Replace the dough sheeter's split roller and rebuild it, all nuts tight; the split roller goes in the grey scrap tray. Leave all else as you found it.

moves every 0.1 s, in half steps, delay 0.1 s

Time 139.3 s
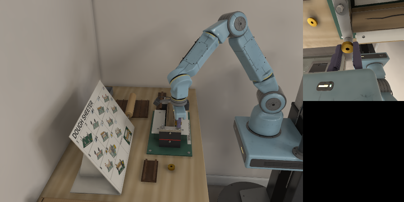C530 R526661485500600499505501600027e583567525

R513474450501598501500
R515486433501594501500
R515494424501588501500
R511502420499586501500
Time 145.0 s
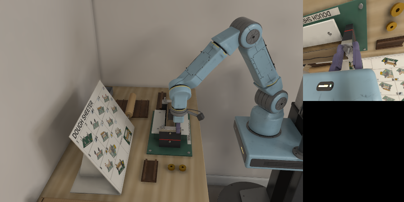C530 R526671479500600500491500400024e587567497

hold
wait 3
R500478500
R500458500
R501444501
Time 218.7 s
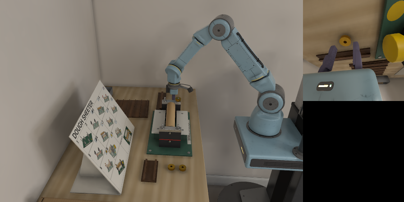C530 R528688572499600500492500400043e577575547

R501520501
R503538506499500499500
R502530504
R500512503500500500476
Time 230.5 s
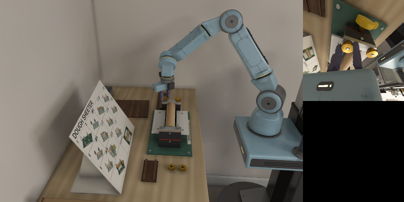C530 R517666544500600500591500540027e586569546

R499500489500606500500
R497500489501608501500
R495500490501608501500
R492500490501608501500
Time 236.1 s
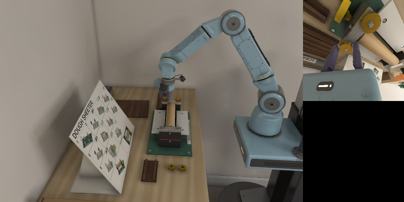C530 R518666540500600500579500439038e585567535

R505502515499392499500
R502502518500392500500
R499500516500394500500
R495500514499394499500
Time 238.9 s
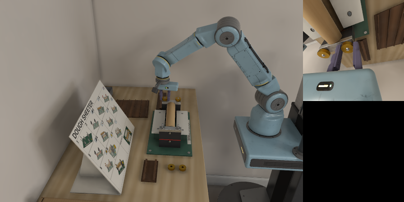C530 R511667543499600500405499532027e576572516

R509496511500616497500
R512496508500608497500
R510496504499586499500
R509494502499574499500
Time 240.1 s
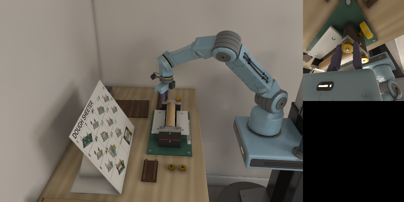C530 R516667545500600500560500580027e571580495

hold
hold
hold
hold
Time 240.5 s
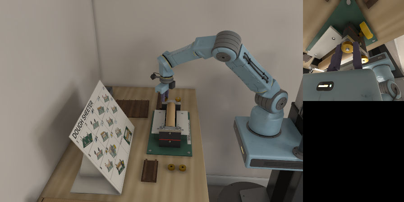C530 R516667545500600500553500585027e571580495

R501500499500516500500
R503500497500532500500
R503500497500526500500
hold
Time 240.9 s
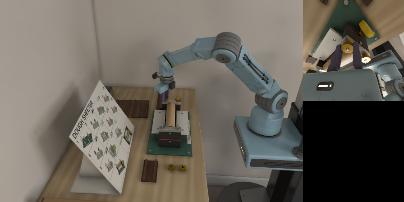C530 R516667545500600501563499578027e570581494

hold
R501500499500504500513
hold
hold
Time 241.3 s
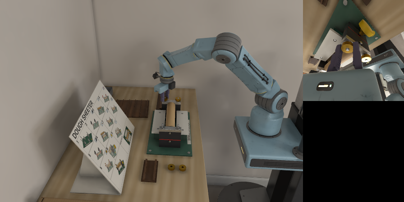C530 R517667545500600501565499576030e570581493

hold
hold
hold
R499474504500472500500
R497450506500440500500
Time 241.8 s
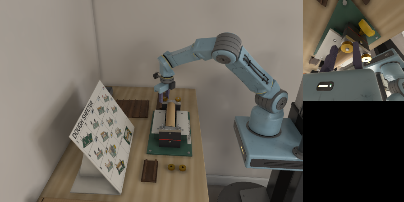C530 R517667545500600501565499576040e570581493

R492450485500416500500
R488470451499404499500
R486486417499406499503
R490496396500416500500
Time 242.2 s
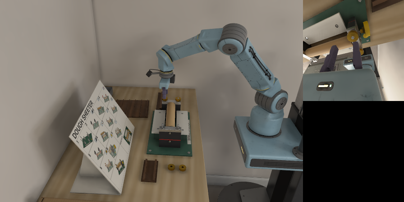C530 R515658540500600500511500599040e577574498

R490500380500418500500
R493500377500416500500
R495500378500418500500
R494502376500418500500
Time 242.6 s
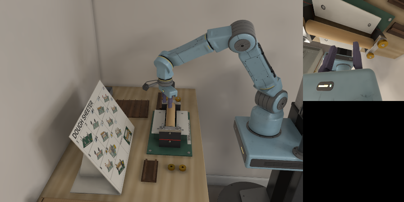C530 R513657515500600501448500586043e584570493

R493500371499418499500
R497500370499418499500
R498500371500418500500
R501500368500416500500
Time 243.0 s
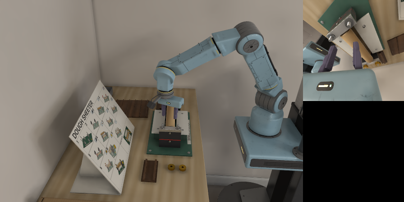C530 R512657487500600500408500539043e586571488

R504504371500414500500
R506510372499408499500
R509524389499400499500
R512542413500390500500
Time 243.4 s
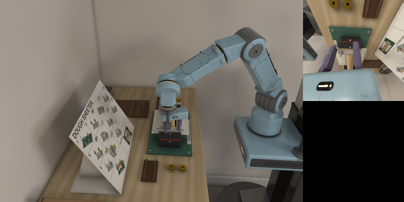C530 R513658458500600501404500473043e585575481

R513558441500386500500
R515568465499388499500
R518576484499386499500
R518578495500386500500
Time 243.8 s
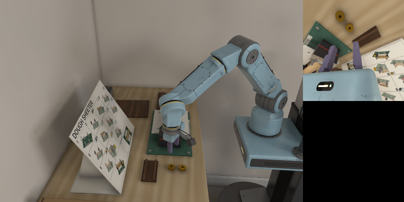C530 R516670444501600501457501410043e580580478

R517576502500392500500
R516570504500402500500
R509540502500442500500
R503512500500482500500
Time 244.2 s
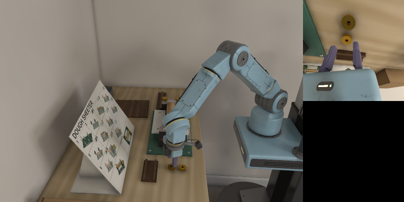C530 R520687444500600500538500407043e572585481

R501500501500498500500
R501500501
R500502500
R496518502
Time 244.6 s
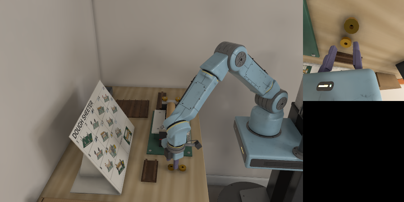C530 R521689444500600500546500411043e572585482

R493534502
R494528503
R497512503500500500476
R497502506
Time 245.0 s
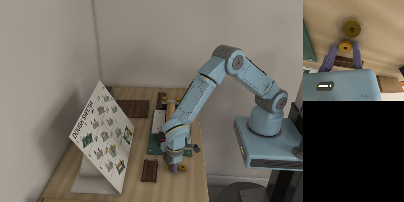C530 R520694444500600500545500411043e569588481

R496500507
hold
hold
R500500500
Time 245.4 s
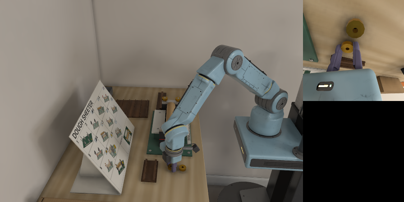C530 R519694445500600500545500411027e569588482

hold
R500500500500500500490
hold
hold
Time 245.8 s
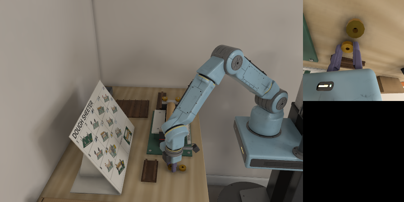C530 R519694445500600500545500411027e569588482

R501470501500482500500
R503438503500462500500
R506410505500448500500
R506398505500436497500
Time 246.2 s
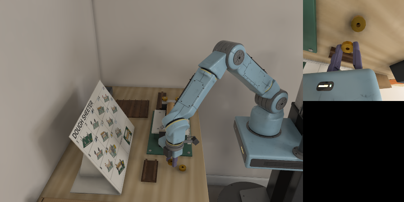C530 R520685446500600500562500421027e571585484

R503394514500426497500
R501398523500418500500
R499420537500412500500
R494446548500412497500
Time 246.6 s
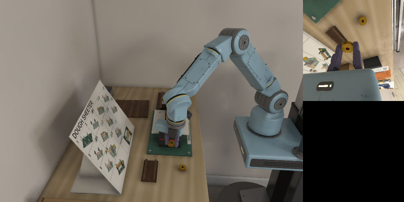C530 R520662449500600500595500468027e577575494

R490464556500412497500
R487476559499414499500
R484486564500412500500
R480494569501410499500
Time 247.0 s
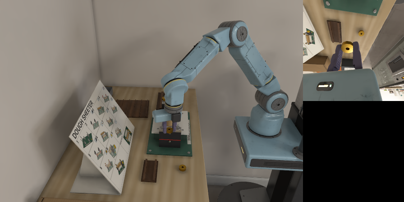C530 R518655462500600500594500534027e578571506

R480498566500412497500
R479500567500412497500
R477502566499414499500
R477504563499412499500
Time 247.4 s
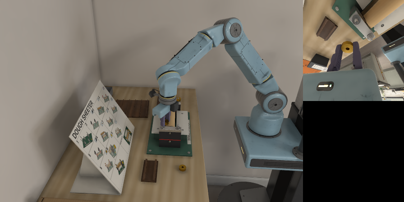C530 R513655477500600500553500585027e576572518

R480520549501412499500
R483536533501416499500
R489530517500446500500
R496510504500482500500
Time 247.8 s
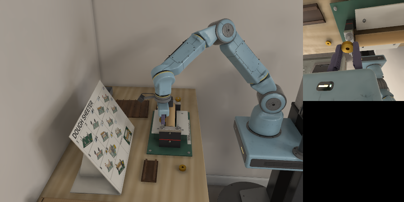C530 R509660487501600500493500600027e572575527

R501500499500496500500
hold
hold
R500502500
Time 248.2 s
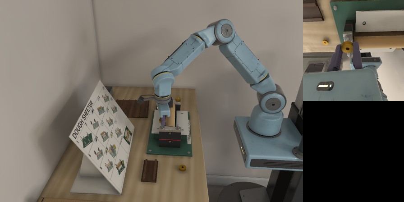C530 R509660487500600500489500599027e571576528

R499508499
R500512500
R500512500
R500510500
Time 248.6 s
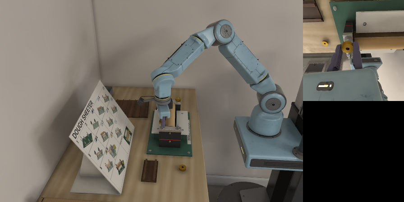C530 R509662487500600500489500599027e571576528

R500512500
R500512500
R500512500
R500510500
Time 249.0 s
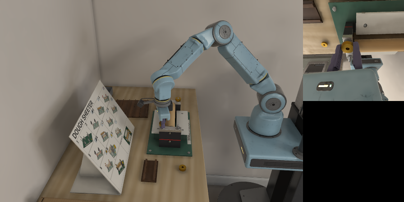C530 R509665487500600500489500599027e570577528

hold
hold
R504502501500544500500
R510502501499590501500
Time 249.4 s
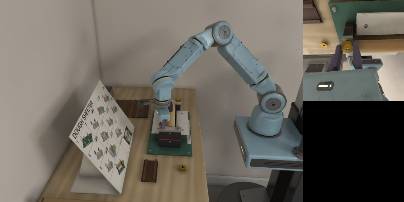C530 R509665487500600500493500600027e569578528

R511500497500608503500
R510500495501606501500
R508500494501606501500
R507500493501608501500
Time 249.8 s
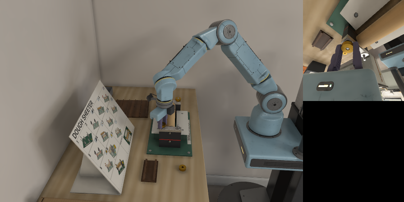C530 R511665486501600500567500575027e573575523

R505500491501608501500
R501500490501606501500
R499500489501606501500
R497500489503608503500
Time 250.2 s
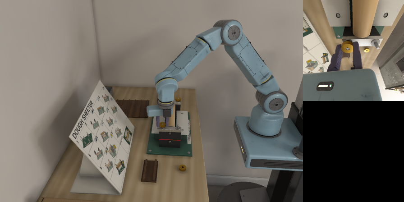C530 R513666483501600499600499502027e575572516

R495500490503610503500
R492498490501610501500
R490498493501610501500
R488498495501612501500
